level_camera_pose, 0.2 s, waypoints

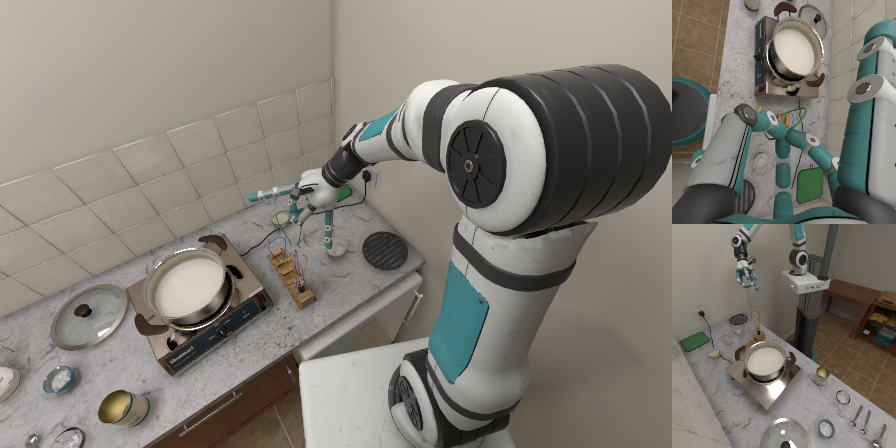R -102 560 468, -63 78 -7, 8 15 98, 2, tips 0 -8 133, 110 -36 132, 6 7 134, -7 7 133, -107 -35 134. Base. Camera 1001, 0 79 62, 100 0 0
R474640367437578493508515598002t500500500i500500500m500500500r500500500l500500500 B500500500

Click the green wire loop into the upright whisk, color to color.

R475639364437578496514516598000t500501499m498499498r502499499l497499497
